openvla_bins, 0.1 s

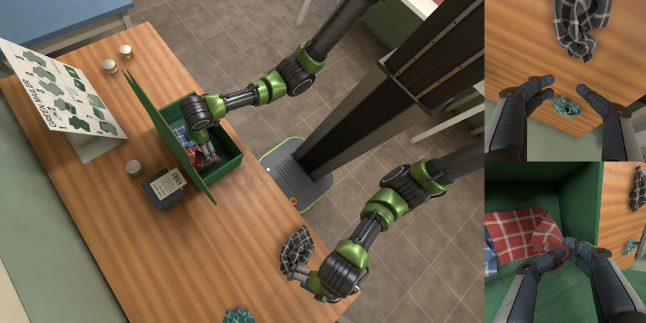R -128 -23 843, 20 67 71, 57 51 -64, 0, tips 0 -7 146, 12 5 148, -12 5 148. L 181 382 726, -42 31 85, 72 69 10, 33, tips 0 26 146, 12 -24 147, -12 -25 147. Base. Camera 934, 12 -32 -94

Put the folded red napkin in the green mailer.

128 129 128 128 128 128 0 128 128 128 128 128 128 128 128 128 128 128 128 128 128 128 67 128 128 128 128 128 128 128 128 128 128 128 128
